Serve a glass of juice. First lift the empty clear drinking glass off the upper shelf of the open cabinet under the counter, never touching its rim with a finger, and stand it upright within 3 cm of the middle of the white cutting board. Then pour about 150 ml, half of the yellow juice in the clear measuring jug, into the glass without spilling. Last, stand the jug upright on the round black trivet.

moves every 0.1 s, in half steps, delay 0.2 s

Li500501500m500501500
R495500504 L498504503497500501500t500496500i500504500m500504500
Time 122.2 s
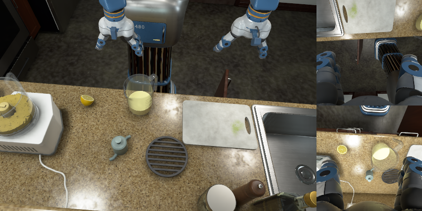C556 R471622395500600500600500493114t500428616i515570617m485570617e433538455 L571612386500600500400500507115t500572616i515429617m485429617e568532459

R485500509 L496512507494502501500t500495503i500504502m500504502
R467498519 L492526514487502502500t500499500i500502500m500502500
R450498530 L486542519479504503500t500498501i500502501m500502501
R435498540 L481558526472506506500t500493503i500506502m500506502
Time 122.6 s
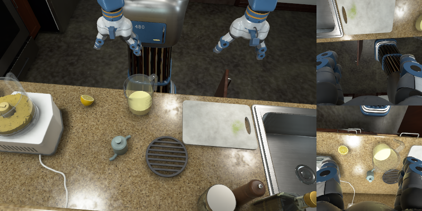C556 R468622396500600500600500493114t500428616i515570617m485570617e430536457 L570615387499600495400500508113t500569617i515433618m485433618e569530461

R427498542 L478568531467506508500t500499500i500499500m500499500
R424500542 L477574533464506508500t500496502i500503501m500503501
R426500543 L476576532464506508500t500492502i500506501m500506501
R424500542 L476576532464506508500t500490503i500509502m500509502
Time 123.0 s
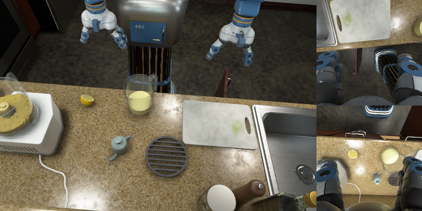C556 R452622405500600500600500493114t500428616i515570617m485570617e422531466 L565630393494596473401497513108t500566618i515435619m485435619e571527467

R423500544 L476578532464508508500
R423500544 L476578532464508508500t500508496i500494498m500494498
R426500543 L477578533464506508500t500508497i500495498m500495498e505548447
R426500543 L477578533464506508500t500503499i500499499m500499499e510570435
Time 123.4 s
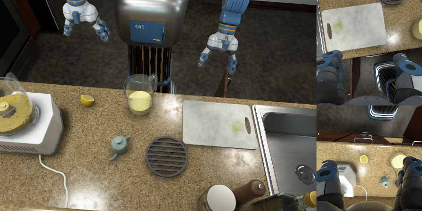C556 R435622414500600500600500493114t500428616i515570617m485570617e415527477 L560647399486585449402496519094t500558620i515441620m485441620e574532462

R424500542 L476578532464508506500t500505498i500496498m500496498
R424498542 L477578530464506506500t500500499i500499500m500499500
R426498543 L477576530464506508500t500504497i500495498m500495498
R427500542 L476576532464506508500t500503498
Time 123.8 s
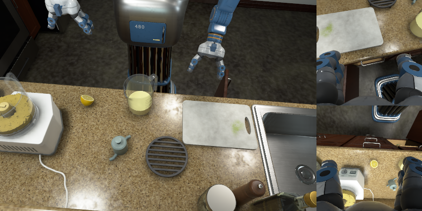C556 R419622423500600500600500493114t500428616i515570617m485570617e412524487 L555664406480568429403497525106t500565618i515437619m485437619e577550448

R434500539 L476576532463506507500
R448500531 L478572528464506508500
R466500521 L481562526470506507500
R481500512 L486548519478504505500
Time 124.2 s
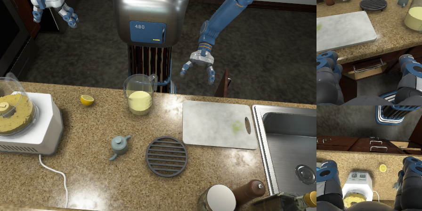C556 R405622431500600500600500493114t500428616i515570617m485570617e410522494 L549680413473546416405499530111t500568616i515434617m485434617e585583441

L492532514485502502500
L496516507492502502500
hold
hold
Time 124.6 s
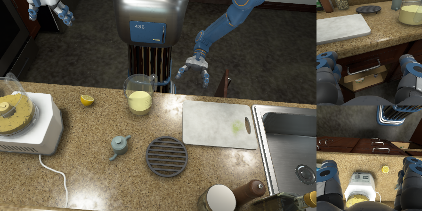C556 R402622433500600500600500493114t500428616i515570617m485570617e410522495 L547688416470534411405500533112t500568616i515433617m485433617e586599442

hold
L500502500
R500506500e499508502 L500506500e493508496
R500514500e499516502 L499512502e493514496
R499520502e499522502 L499520502e498522499
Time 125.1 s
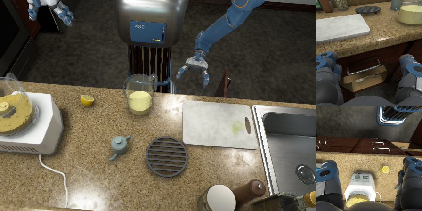C556 R402622433500600500600500493114t500428616i515570617m485570617e410522495 L547689416469534411405500533112t500568616i515433617m485433617e586599442

R499526502e499526502 L500526500e500528500
R502534501e500534500 L500534500e500534500
R502540501e500540500 L500538500e500540500
R500544500e498542499 L500544500e500546500
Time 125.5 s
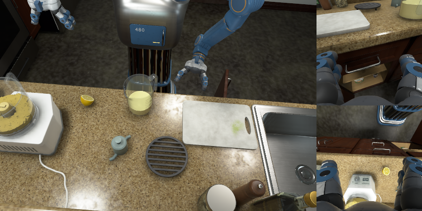C556 R402629433500600500600500493114t500428616i515570617m485570617e409528495 L547695416469534411406500533112t500568616i515433617m485433617e585605441

R500550500e498544496 L500550500e499552502
R500548500e499544497 L500548500e500550500
R500544500e500544500 L500544500e500544500
R500542500e500542500 L500542500e500544500
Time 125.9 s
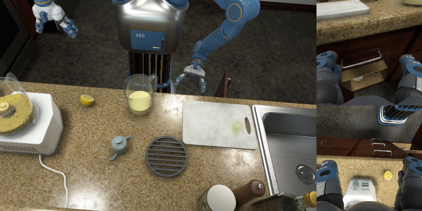C556 R402639433500600500600500493114t500428616i515570617m485570617e409538494 L547705416469534411405500533112t500568616i515433617m485433617e585616442

R499542502e500542500 L500542500e500544500
R499540502e500542500 L500540500e500542500
R500540500e500542500 L499542502e500542500
R502542501e500542500 L499542502e500544500
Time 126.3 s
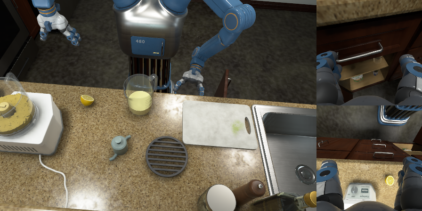C556 R402649433500600500600500493114t500428616i515570617m485570617e409547494 L547715416469534411405500533112t500568616i515433617m485433617e585625442

R502542501e500542500 L502540501e500542500
R500542500e500542500 L502540501e500542500
R500540500e500542500 L500540500e500542500
R499542502e500542500 L500542500e500544500
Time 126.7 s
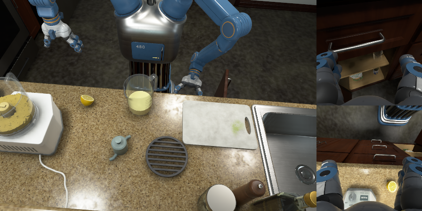C556 R402658433500600500600500493114t500428616i515570617m485570617e409557494 L547724416469534411405500533112t500568616i515433617m485433617e585634442

R499540502e500542500 L500542500e500542500
R500538500e500540500 L499540502e500542500
R500538500e500540500 L500538500e500540500
R500538500e500540500 L500538500e500540500
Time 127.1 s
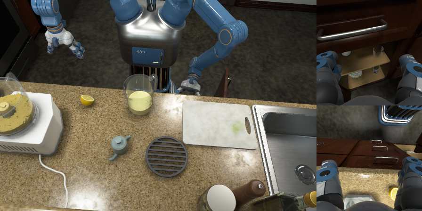C556 R402667433500600500600500493114t500428616i515570617m485570617e409566494 L547733416469534411406500533112t500568616i515433617m485433617e585643442

R500538500e500540500 L500538500e500540500
R500542500e500540500 L500540500e500542500
R501542503e500542500 L500540500e500542500
R501540503e501540503 L499540502e500542500
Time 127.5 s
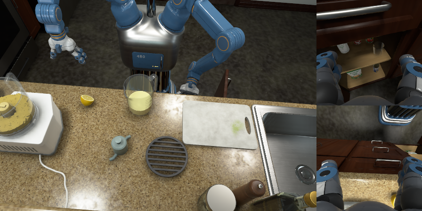C556 R402676433500600500600500493114t500428616i515570617m485570617e409575494 L547742416469534411405500533112t500568616i515433617m485433617e585652442

R500540500e500540500 L500540500e500542500
R500540500e500540500 L502540501e500542500
R500540500e500542500 L500542500e500542500
R500542500e500542500 L500542500e500544500
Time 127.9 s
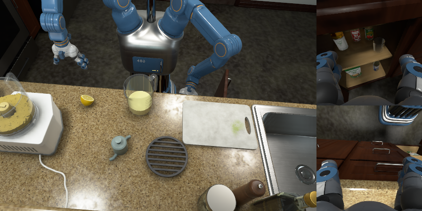C556 R402685433500600500600500493114t500428616i515570617m485570617e409584494 L547751416469534411405500533112t500568616i515433617m485433617e585661442

R500542500e500542500 L500540500e500542500
R500540500e500542500 L500540500e500542500
R499540502e500542500 L499542502e498544499
R499540502e500540500 L499540502e498542499
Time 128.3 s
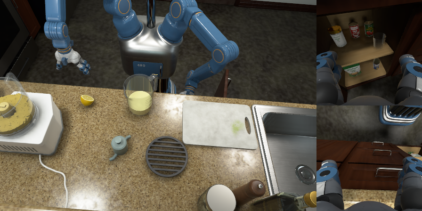C556 R402694433500600500600500493114t500428616i515570617m485570617e409593494 L547760416469534411405500533112t500568616i515433617m485433617e585670442

R500540500e500540500 L500540500e500540500
R502538501e500540500 L500538500e500540500
R502540501e500540500 L502540501e500542500
R500538500e500540500 L502538501e500540500
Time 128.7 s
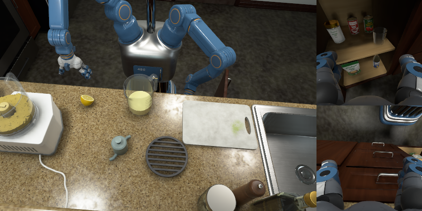C556 R402703433500600500600500493114t500428616i515570617m485570617e409602494 L547769416469534411405500533112t500568616i515433617m485433617e585679442

R500540500e500540500 L500540500e500540500
R500538500e502540501 L500538500e500538500
R500532500e502538504 L500532500e500534500
R499524502e503534507 L500524500e501528498
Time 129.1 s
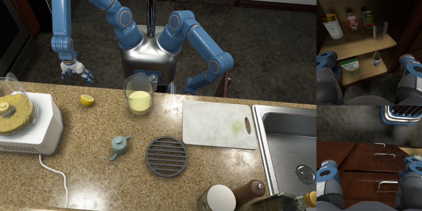C556 R402711433500600500600500493114t500428616i515570617m485570617e409610494 L547777416469534411406500533112t500568616i515433617m485433617e585688442

R499518502e502524504 L500518500e500520500
R500512500e500514500 L500512500
R500506500
hold
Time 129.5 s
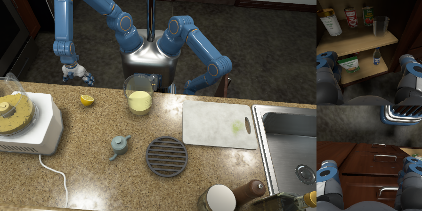C556 R402715433500600500600500493114t500428616i515570617m485570617e409616495 L547782416469534411405500533112t500568616i515433617m485433617e585692441

hold
hold
L495504492500502500500t500497500i500503500m500503500
L490506482497504501500t500495501i500504501m500504501
L480510464496510502500t500498500i500502500m500502500
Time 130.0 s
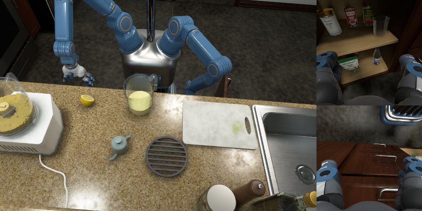C556 R402716433500600500600500493114t500428616i515570617m485570617e409616495 L547782416469535411406500533112t500568616i515433617m485433617e585692441

L472514447495516504500t500497501i500503501m500503501
L462518432493520503500t500492502i500507502m500507502
L454520422493522503500t500499500i500501500m500501500
L453520417493522503500t500496501i500503501m500503501e458518481
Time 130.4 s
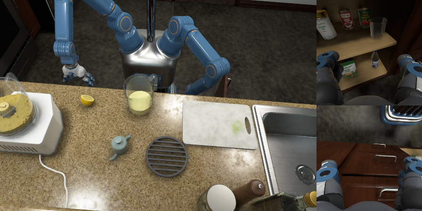C556 R402716433500600500600500493114t500428616i515570617m485570617e409616495 L542785406460531413409499541105t500564617i515437618m485437618e581694439

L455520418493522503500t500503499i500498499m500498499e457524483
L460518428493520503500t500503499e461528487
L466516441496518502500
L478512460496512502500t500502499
